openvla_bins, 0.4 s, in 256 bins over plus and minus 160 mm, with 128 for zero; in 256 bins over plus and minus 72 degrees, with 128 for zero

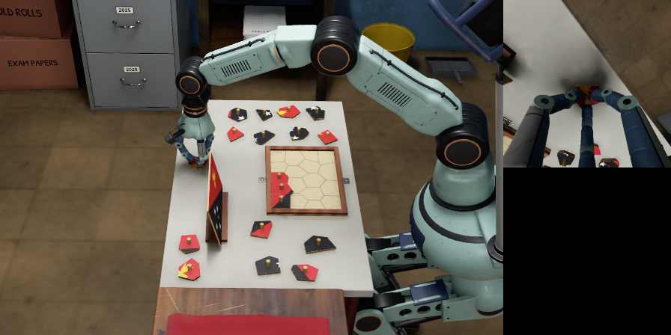R -141 -26 1785, -2 76 65, -33 -62 71, 18, tips 0 -17 147, 14 8 147, -15 9 146. Base. Camera 1178, 1 -75 -66

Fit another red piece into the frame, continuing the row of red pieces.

128 128 128 128 128 128 12 128 133 128 124 126 128 131 127 127 128 128 128
